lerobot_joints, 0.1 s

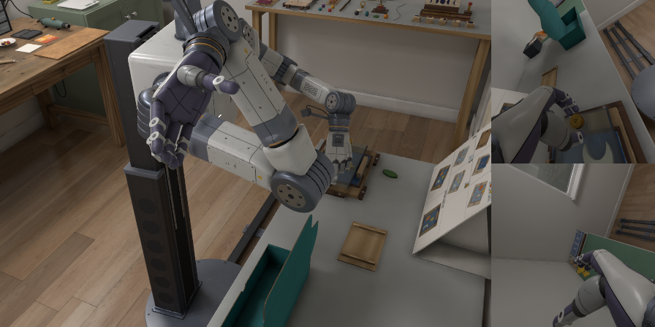R joints 79 13 14 131 108 107 -96, 301 -533 644, 66 -75 5, -62 -58 -53, 96, tips 15 -12 123, 21 106 124, 4 106 125, -13 107 122, -28 104 102. L joints 17 52 -37 117 74 -65 -40, 393 173 52, 0 1 -100, -19 98 1, 35, tips 15 -22 125, 24 -71 125, 6 -72 125, -10 -41 60, -22 -41 54. Torso joints 720. Base. Camera 524 -985 940, -27 76 -59, 95 31 -3
{"right_j1.pos": 79.2, "right_j2.pos": 12.9, "right_j3.pos": 14.1, "right_j4.pos": 131.2, "right_j5.pos": 107.9, "right_j6.pos": 106.8, "right_j7.pos": -95.6, "right_grip.pos": 100, "right_thumb_x.pos": 15.0, "right_thumb_y.pos": -12.0, "right_thumb_z.pos": 123.1, "right_index_x.pos": 21.1, "right_index_y.pos": 105.6, "right_index_z.pos": 124.2, "right_middle_x.pos": 3.9, "right_middle_y.pos": 106.3, "right_middle_z.pos": 125.3, "right_ring_x.pos": -12.5, "right_ring_y.pos": 106.7, "right_ring_z.pos": 121.6, "right_little_x.pos": -28.1, "right_little_y.pos": 104.4, "right_little_z.pos": 102.2, "left_j1.pos": 16.7, "left_j2.pos": 52.4, "left_j3.pos": -36.8, "left_j4.pos": 117.5, "left_j5.pos": 74.1, "left_j6.pos": -64.8, "left_j7.pos": -39.9, "left_grip.pos": 36, "left_thumb_x.pos": 15.0, "left_thumb_y.pos": -22.1, "left_thumb_z.pos": 124.8, "left_index_x.pos": 24.1, "left_index_y.pos": -71.4, "left_index_z.pos": 125.3, "left_middle_x.pos": 5.8, "left_middle_y.pos": -72.2, "left_middle_z.pos": 125.4, "left_ring_x.pos": -9.8, "left_ring_y.pos": -40.8, "left_ring_z.pos": 59.6, "left_little_x.pos": -22.3, "left_little_y.pos": -40.8, "left_little_z.pos": 54.2, "t1.pos": 719.8, "forward.pos": 0.0, "left.pos": 0.0, "turn_left.pos": 0.0}

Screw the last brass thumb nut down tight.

{"right_j1.pos": 79.4, "right_j2.pos": 12.9, "right_j3.pos": 14.1, "right_j4.pos": 131.0, "right_j5.pos": 107.9, "right_j6.pos": 106.8, "right_j7.pos": -95.6, "right_grip.pos": 100, "right_thumb_x.pos": 14.9, "right_thumb_y.pos": -12.0, "right_thumb_z.pos": 123.1, "right_index_x.pos": 21.1, "right_index_y.pos": 105.6, "right_index_z.pos": 124.3, "right_middle_x.pos": 3.9, "right_middle_y.pos": 106.3, "right_middle_z.pos": 125.3, "right_ring_x.pos": -12.6, "right_ring_y.pos": 106.7, "right_ring_z.pos": 121.6, "right_little_x.pos": -28.1, "right_little_y.pos": 104.3, "right_little_z.pos": 102.2, "left_j1.pos": 5.5, "left_j2.pos": 51.5, "left_j3.pos": -30.9, "left_j4.pos": 127.2, "left_j5.pos": 47.8, "left_j6.pos": -60.1, "left_j7.pos": -3.1, "left_grip.pos": 36, "left_thumb_x.pos": 15.1, "left_thumb_y.pos": -21.5, "left_thumb_z.pos": 124.8, "left_index_x.pos": 24.1, "left_index_y.pos": -71.8, "left_index_z.pos": 125.3, "left_middle_x.pos": 5.8, "left_middle_y.pos": -72.2, "left_middle_z.pos": 125.3, "left_ring_x.pos": -9.9, "left_ring_y.pos": -40.1, "left_ring_z.pos": 63.3, "left_little_x.pos": -21.3, "left_little_y.pos": -39.5, "left_little_z.pos": 55.9, "t1.pos": 718.8, "forward.pos": -0.1, "left.pos": -0.2, "turn_left.pos": 0.0}
